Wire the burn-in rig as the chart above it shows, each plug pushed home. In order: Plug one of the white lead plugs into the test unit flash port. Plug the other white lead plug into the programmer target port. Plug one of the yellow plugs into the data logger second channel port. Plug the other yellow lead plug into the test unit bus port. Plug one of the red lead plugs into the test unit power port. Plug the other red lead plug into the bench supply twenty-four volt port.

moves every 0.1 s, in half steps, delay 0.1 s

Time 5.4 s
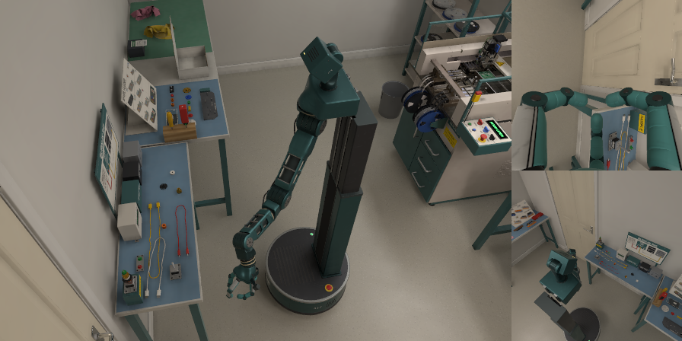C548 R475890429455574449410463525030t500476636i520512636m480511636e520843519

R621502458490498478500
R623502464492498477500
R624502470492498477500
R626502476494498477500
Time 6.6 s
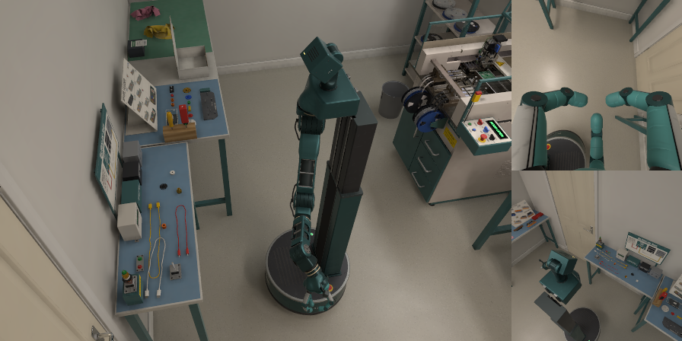C548 R555890418499582443404514523030t500476636i520512636m480511636e547852521

R625494525506494472500
R622494532506492472500
R620494540508492473500
R621490545511492473500
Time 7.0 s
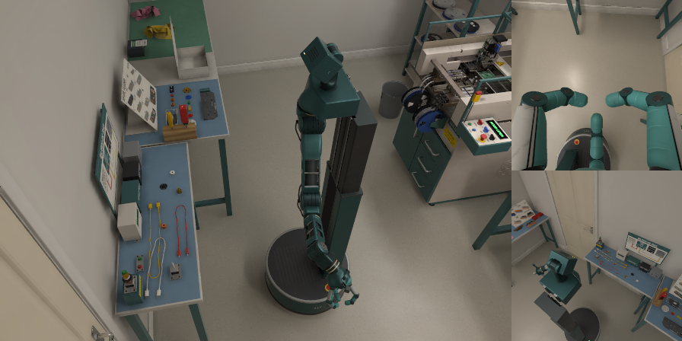C548 R582889424517583447407532519030t500476636i520512636m480511636e553854524

R619488548511492473500
R615488553513490472500
R612488560514490474500
R607488563515490476500
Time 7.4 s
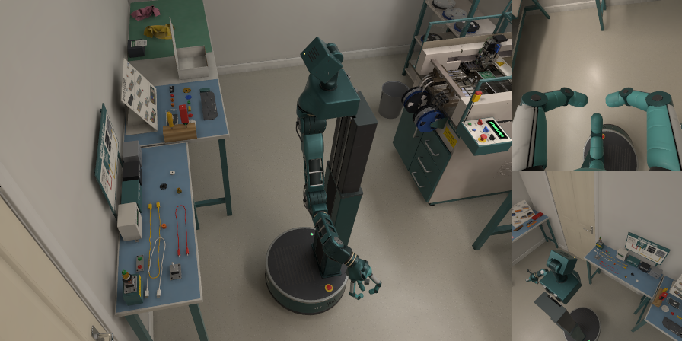C548 R607887435536582456414547518030t500476636i520512636m480511636e559856528

R601486565515490476500
R590486563514490478500
R570488554512492482500
R551490541510494486500
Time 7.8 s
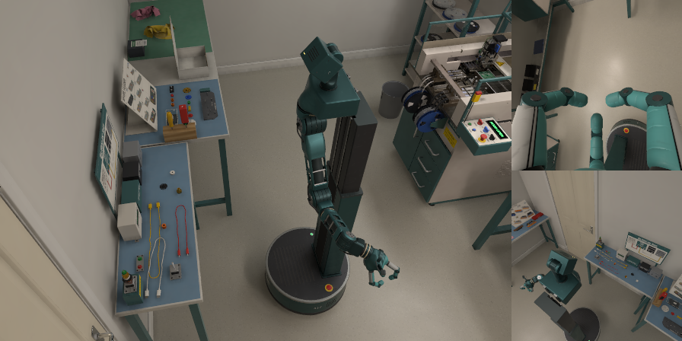C548 R628884449551580468421558518030t500476636i520512636m480511636e564858533

R526494521
R508498509502498496500
hold
hold
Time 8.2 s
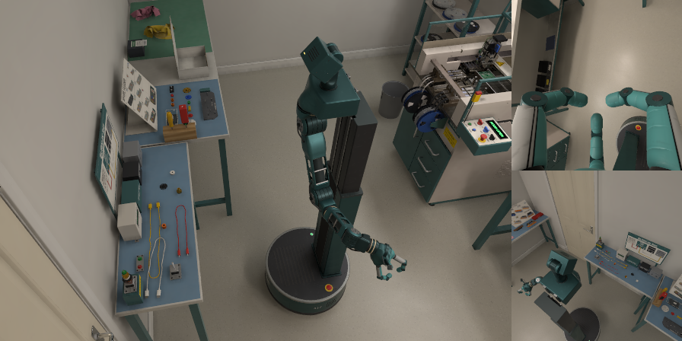C548 R633883453556578472423562518030t500476636i520512636m480511636e564858534

hold
hold
B502500501
B509500506
B519500513
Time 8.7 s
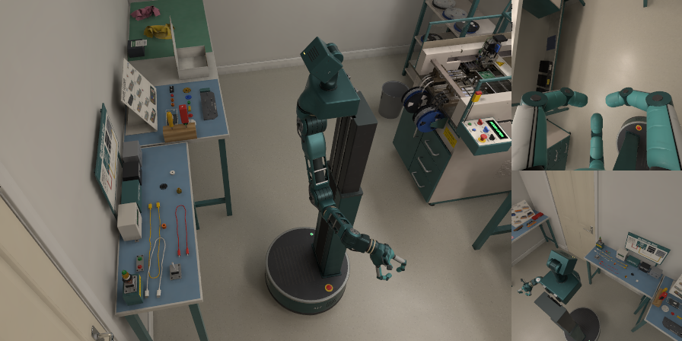C548 R633883453556578472423562518030t500476636i520512636m480511636e563858533

B530501520
B540501526
R494498499 B549501530
B556502535
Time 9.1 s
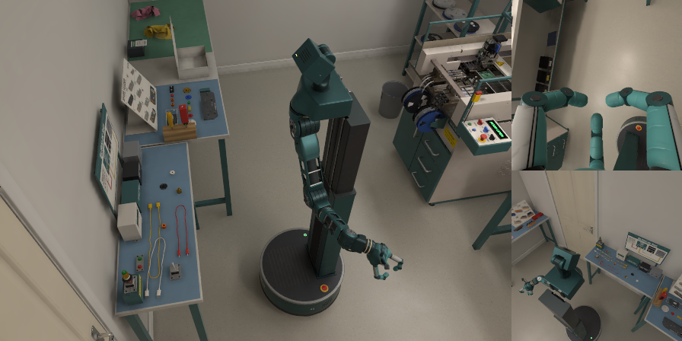C548 R627883454558578475422561514030t500476636i520512636m480511636e551858530

B562502540
B567503543
B569503543
B571503545
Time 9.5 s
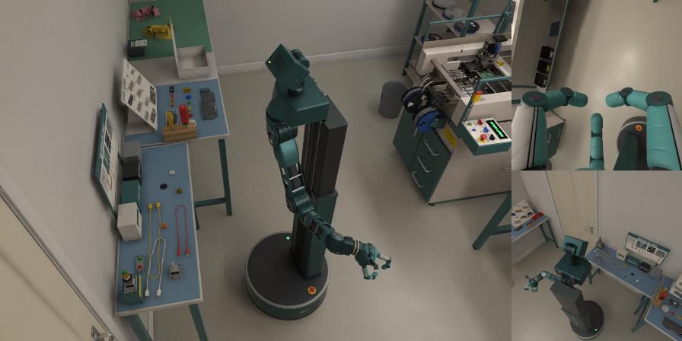C548 R615883456560578483421562504030t500476636i520512636m480511636e530858521

B571503543
B569503543
B565503542
B560502538
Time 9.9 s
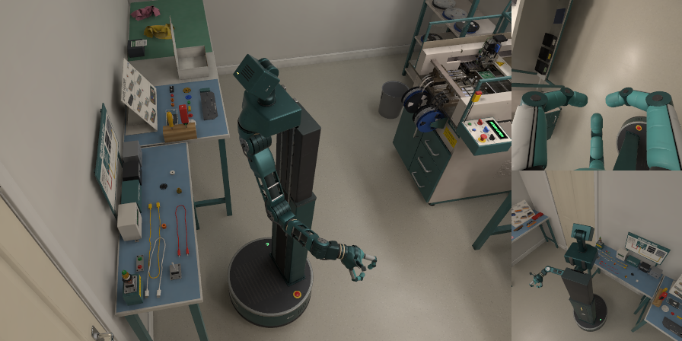C548 R601883455562578490422562494030t500476636i520512636m480511636e509858509

B554502533
B547502529
B538501524
B528501516
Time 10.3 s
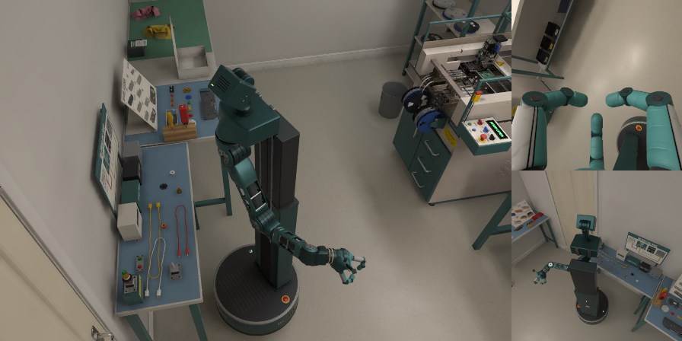C548 R592883454563578497423562486030t500476636i520512636m480511636e496858500

R503502501 B517501510
B507500505
B501500498
B499500493
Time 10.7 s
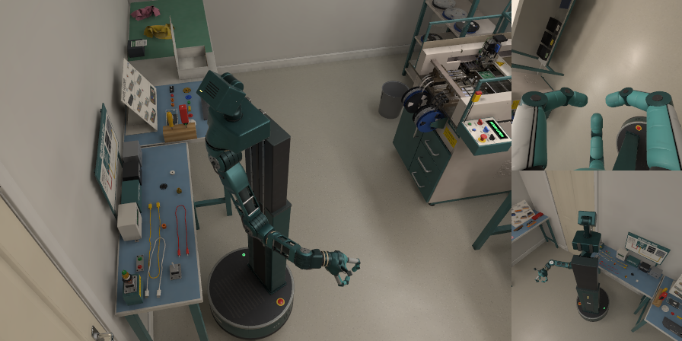C548 R588883452563578498423562485030t500476636i520512636m480511636e493858497

B498500486
B498500480
R496498498 B498501474
B498501468
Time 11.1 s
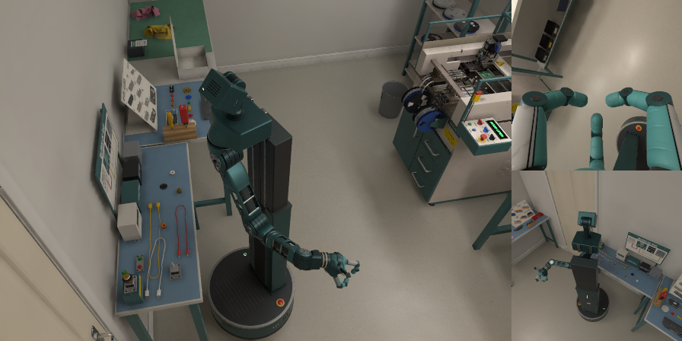C548 R585883448562578495422562488030t500476636i520512636m480511636e491858497

B497501462
B496501456
R500500500 B496501451
B496501446
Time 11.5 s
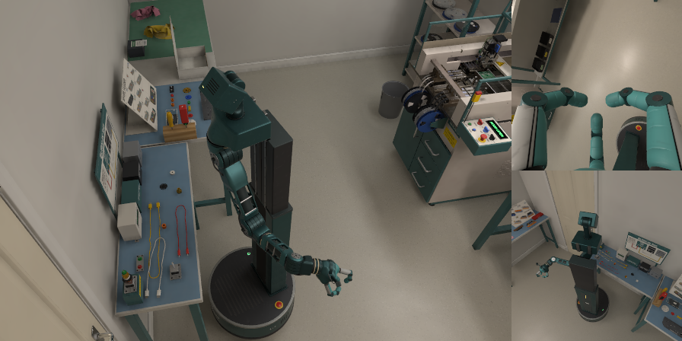C548 R575883437562578488421562497030t500476636i520512636m480511636e487858497

B496501442
B495501436
B494501432
R500500500 B494501429
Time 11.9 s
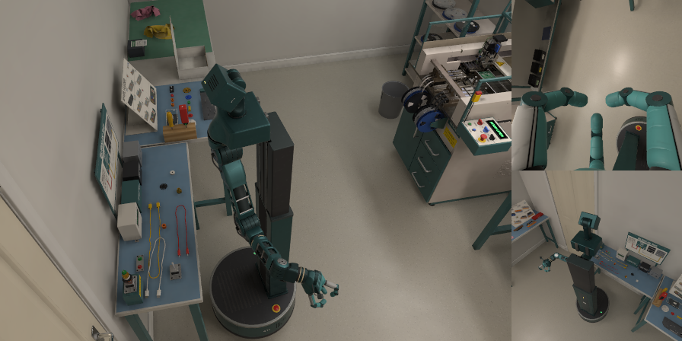C548 R558883423558578477422562511030t500476636i520512636m480511636e482858497

B494501426
R500500500500502500500 B494501422
B494501419
R498500501 B494501417
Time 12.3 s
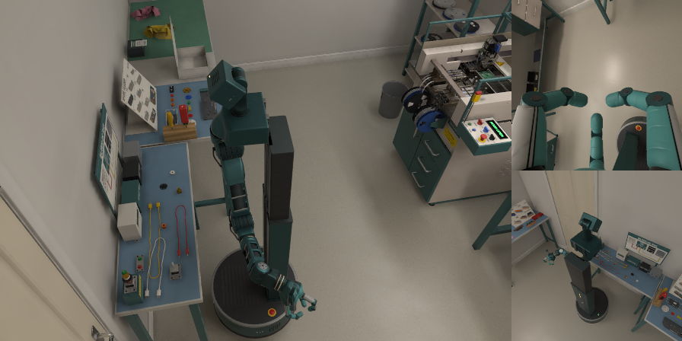C548 R534883410552578465427562529030t500476636i520512636m480511636e475858500

B494501415
B493501413
B493501412
B493501411
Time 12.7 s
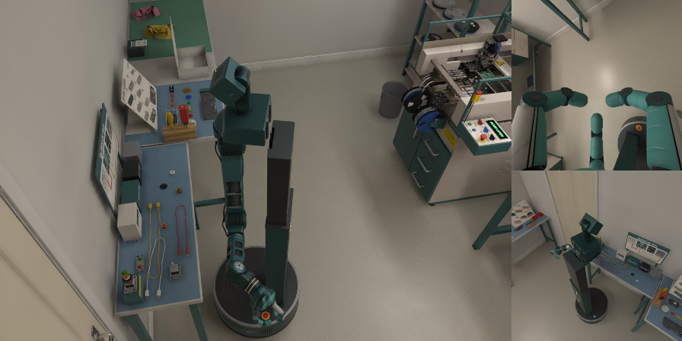C548 R503883403541578453436562546030t500476636i520512636m480511636e469858504

B494501411
B494502411
B494502411
B493502413
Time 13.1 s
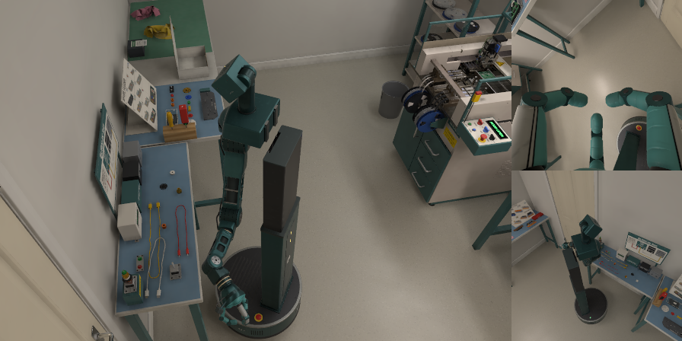C548 R470883403528578444450562561030t500476636i520512636m480511636e464858510

B493502414
B494502417
B494502419
B494502420
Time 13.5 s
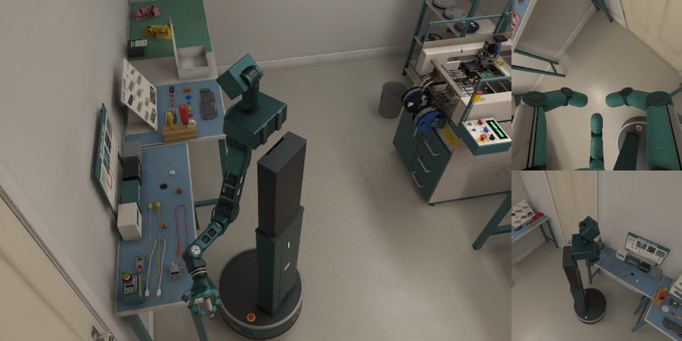C548 R441883411513578439467562571030t500476636i520512636m480511636e460858516

B495502423
B496502428
B495502431
B495502435
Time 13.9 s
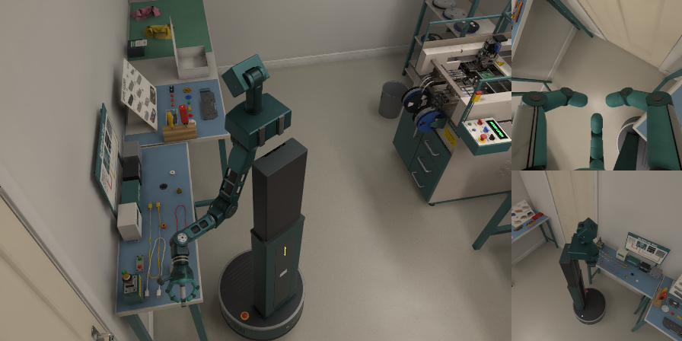C548 R416883425499578437483562577030t500476636i520512636m480511636e459858522

B496502440
B497502445
B497502448
R500500500 B497502454
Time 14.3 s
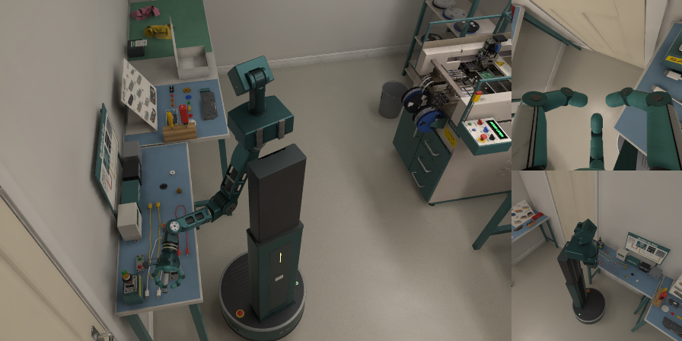C548 R400883438488578438497562579030t500476636i520512636m480511636e458858527

B498502459
B499502465
R502500499 B499502470
B499502475
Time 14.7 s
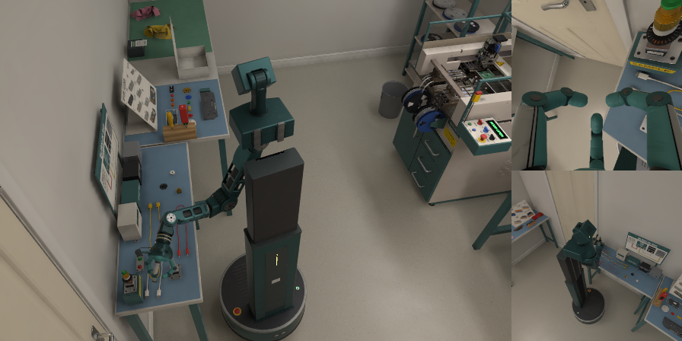C548 R390883449482578440506562578030t500476636i520512636m480511636e459858530

B500502482
R501500497500498500500 B500502489
hold
hold
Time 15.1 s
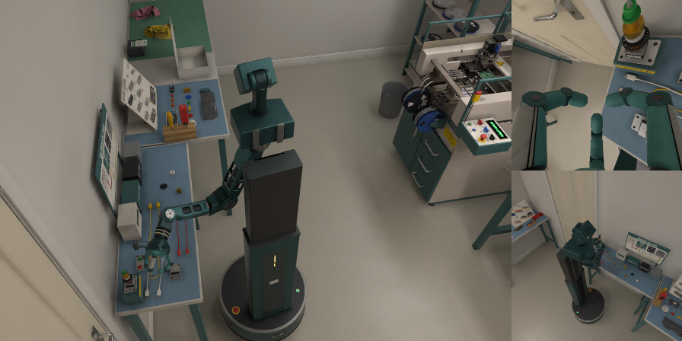C548 R387883453479578441509562578030t500476636i520512636m480511636e458858531

hold
hold
B500500500
R500508500e500508500
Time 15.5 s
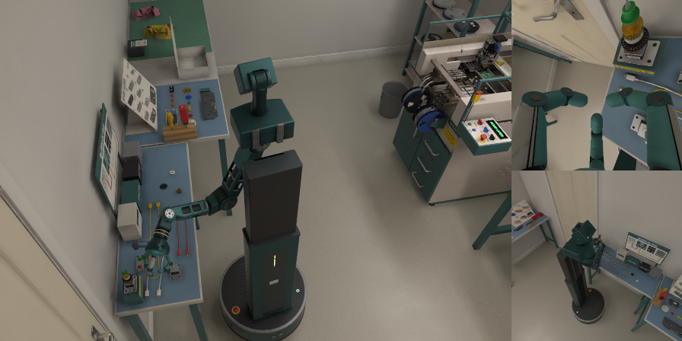C548 R387883453479578441508562578030t500476636i520512636m480511636e458858531

R500522500e500522500
R500538500e500536500
R500550500e501544502
R500554500e501546502
